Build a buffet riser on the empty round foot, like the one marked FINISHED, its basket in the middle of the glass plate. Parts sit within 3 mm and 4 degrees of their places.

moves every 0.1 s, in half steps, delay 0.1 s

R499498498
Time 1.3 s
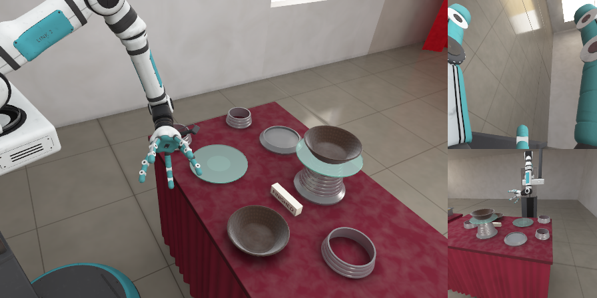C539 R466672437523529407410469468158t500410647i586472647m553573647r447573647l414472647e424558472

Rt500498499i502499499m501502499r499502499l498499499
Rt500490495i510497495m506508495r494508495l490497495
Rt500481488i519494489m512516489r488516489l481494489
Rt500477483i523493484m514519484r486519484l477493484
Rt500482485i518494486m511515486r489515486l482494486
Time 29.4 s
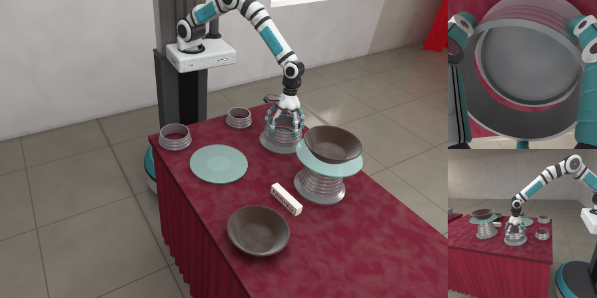C539 R574715562496598481573516567151t500417648i578477648m549568647r450569647l418475648e513599633

R496518506i462519500r542444494l549530500
R499516503
R498514501
R497508499
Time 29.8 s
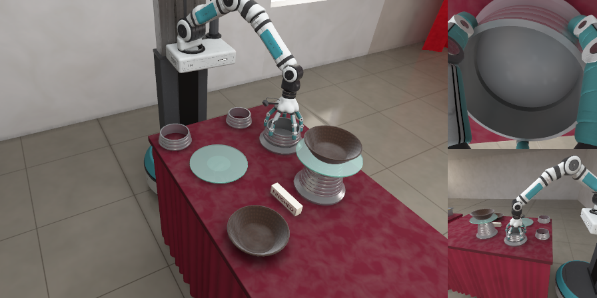C539 R574720562496598481573516567151t500417648i578477648m549568647r451569647l418475648e514601633

R497508499
R498508501
hold
Rt500529503m454454495
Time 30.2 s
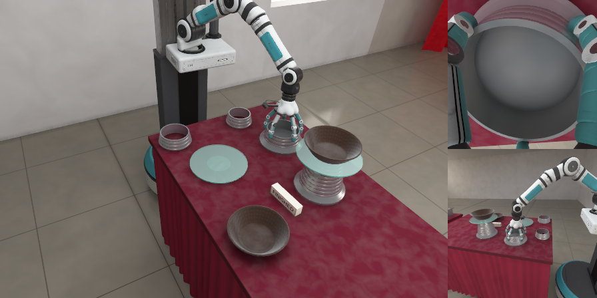C539 R574721562496598481573516567152t500417648i578476648m550568647r451569647l418474648e515602632

hold
Ri463519500m453453494r542443493l549530500
R496500502t500522503i471513502m468461500r532456500l540520503
Rt500507502i491505502m488488504r511485504l512508504
Rt500499500i500500501m500501500r500501500l499500500
Ri500501500
Ri500501500m499501500r499500500
Rt500500501i500500501l500501500
Ri500500501m499500501r500500501
hold
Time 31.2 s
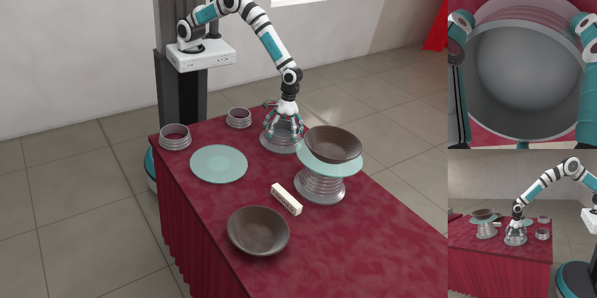C539 R573721562496598481573516567158t500415648i581476648m551571647r448572646l415474647e515602632

Rr501499501
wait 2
R498474501t500494498i505498499m502503500r498503499l496498498
R498450501t500497498i501497499m501501500r499500500l500498500
R498432501497502497500t500501499i500498499l501499500
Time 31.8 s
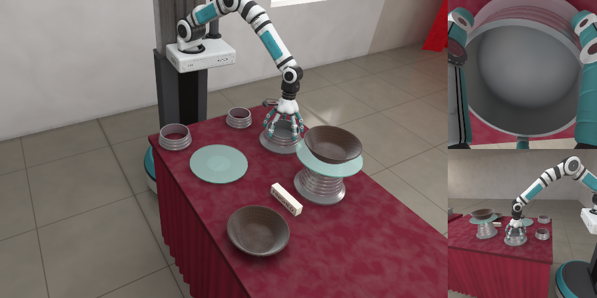C539 R574716562496598481573516567158t500411647i583474648m553573647r447573646l413473646e513599633

R494430501493502494500t500514503i481505504m487482505r513481505l522506506
R478436501486506484500t500501499i501499499m500499499r501498500l501500500
R462450500478510477500t500499498i503499498m501500498r500500498l499500498
R449462499476512476500t500504501i493502501m496495501r504494501l507502501
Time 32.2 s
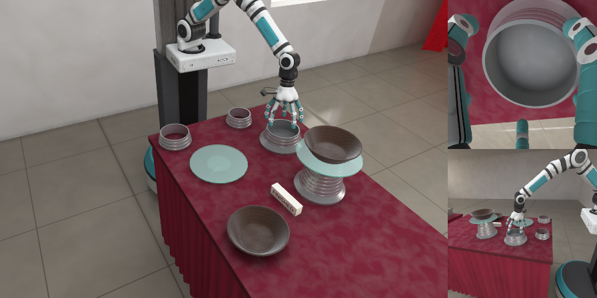C539 R570703562505595471578515561150t500416647i578475648m549567648r451567648l420474648e505587640

R442474498477514475500t500521503i469510502m481475503r519474503l531510503
R437482498479516474500t500499500i501500500m500500499r500501500l500500499
R436486499480518476500t500490497i514495496m508511496r492511496l487496496
R442488498484516481500t500487497i520494496r488516496
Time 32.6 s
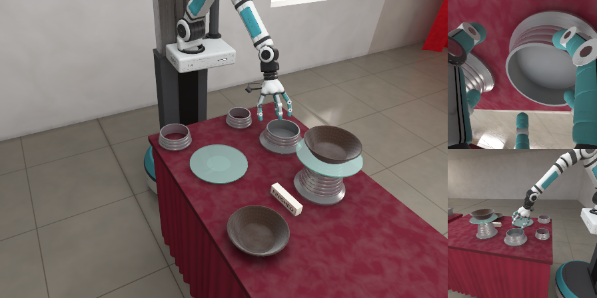C539 R556698561519586453587507548144t500417647i575476648m547564648r454564648l424475648e494578647

R447492500490516483500
R437492498498520486500
R421490497503526488500
R411492493505532487500
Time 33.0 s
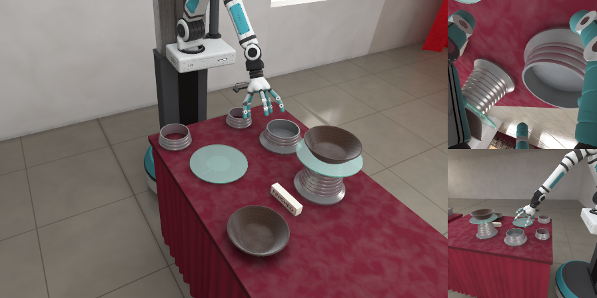C539 R541697560520583448594498533153t500415647i581474647m550569646r450568647l419474646e486574651

R407494495508534488500
R407496495508534488500
R410496496508534488500
R412498495508534488500
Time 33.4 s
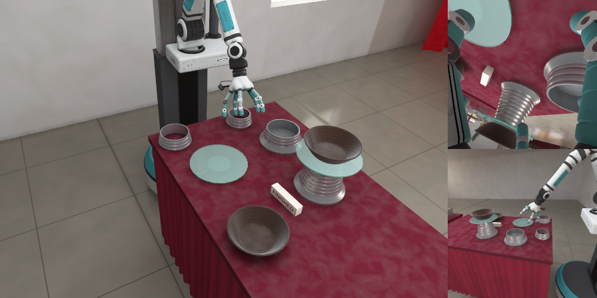C539 R521696559515584449599487507153t500415646i581474647m550569646r450568647l419474646e478571653

R413498494508534488500
R416498495506534489500
R416496495506536489500
R414498496505536487500
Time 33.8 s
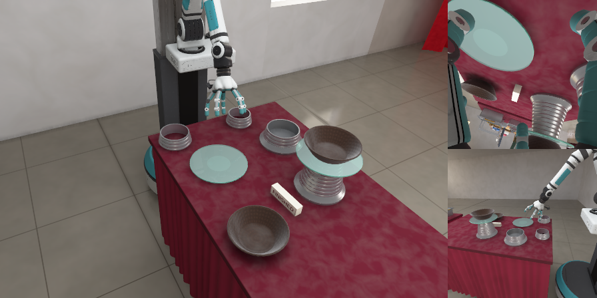C539 R505696558510586449596479483153t500415646i581474647m550569646r450568647l419474646e473569655

R414498496505534487500
R414500496503534488500
R413502494503536488500
R413504494503536488500
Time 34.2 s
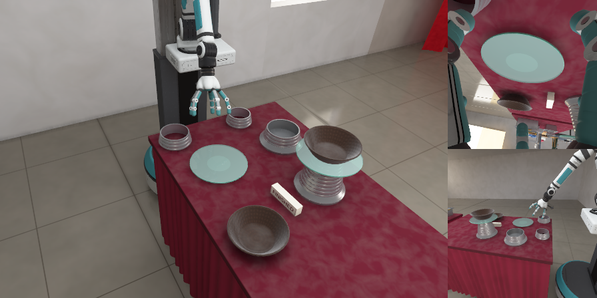C539 R484697556505586450584469455153t500415646i581474647m550569646r450568647l419474646e468569656

R413506494504534489500
R419508496507532490500
R423510496512530492500
R431510494522526494500
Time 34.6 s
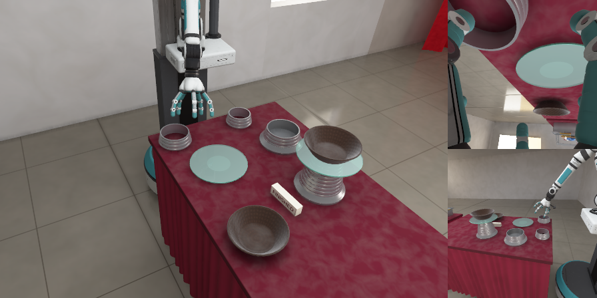C539 R466700555500590456568468434153t500415646i581474647m550569646r450568647l419474646e464569654

R439512493527522496500
R446518494529520495500
R452522496531520495500
R463528497531516496500
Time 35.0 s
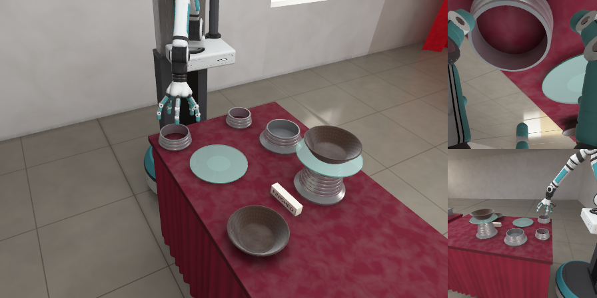C539 R455704555499597478556482419153t500415646i581474647m550569646r450568647l419474646e461573644

R477530498525510497500
R488520499514506498500
hold
hold
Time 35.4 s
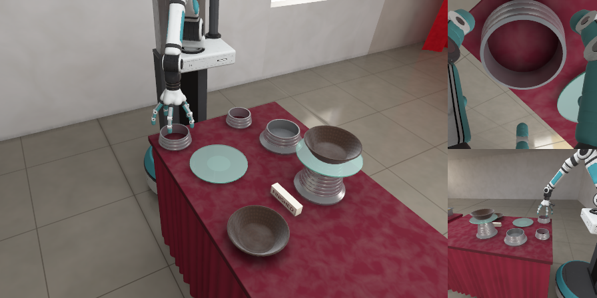C539 R453708554499599487552489415153t500415646i581474647m550569646r450568647l419474646e459577637

hold
hold
R501500502
R503500501
hold
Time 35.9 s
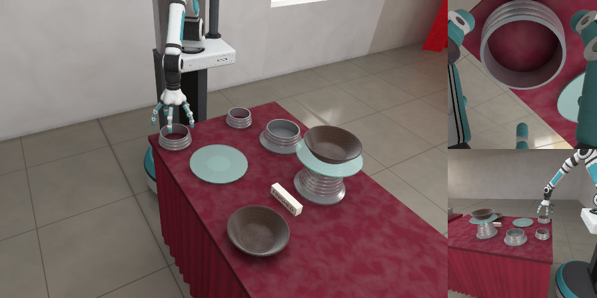C539 R454708554499599487553489416153t500415646i581474647m550569646r450568647l419474646e459577637

hold
hold
R497522503
R498546505
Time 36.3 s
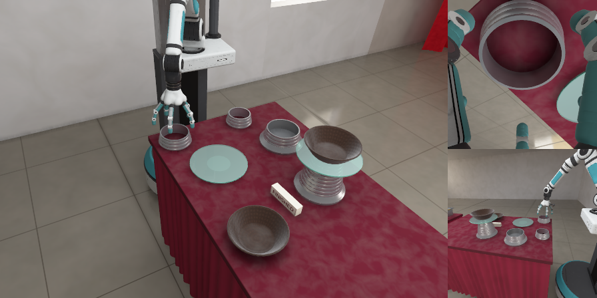C539 R453712555499599487553489416153t500415646i581474647m550569646r450568647l419474646e459577636

R500562504500498500500
R499566503t500503500i498500500m499498500r501499500l502501500
R499556503
R498540501t500510502i487504503m491488503r508489503l514504503
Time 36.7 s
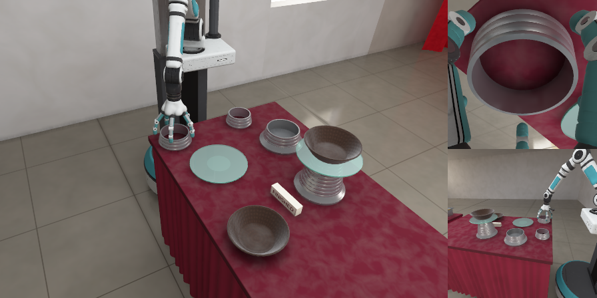C539 R453725555499599487553490416149t500418647i579474647m548567647r451567647l422475647e458583628

R499520503t500501500i499500500m499499500r500500499l501500500
Rt500499500i499501500m499498500r501499500l502500500
R501498502t500510502i483505502m490486502r510487502l517505502
Rt500521502i470510501m481474501r519474502l531510501
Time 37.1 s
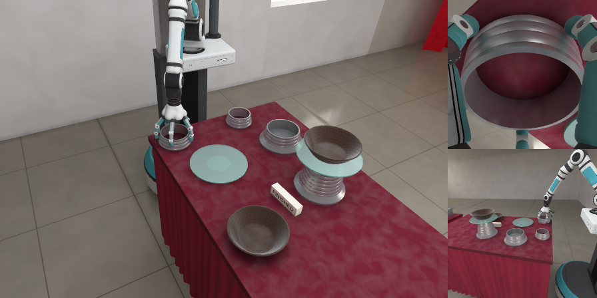C539 R454727555499599487553489416134t500424648i571476648m544560648r456561649l429476648e458585626

Rt500531500i457514497m473463496r526464497l543514496
Rt500536497i448518491m468456491r532457492l552518491
Ri448517492
hold
Rt500534498
hold
R499496503
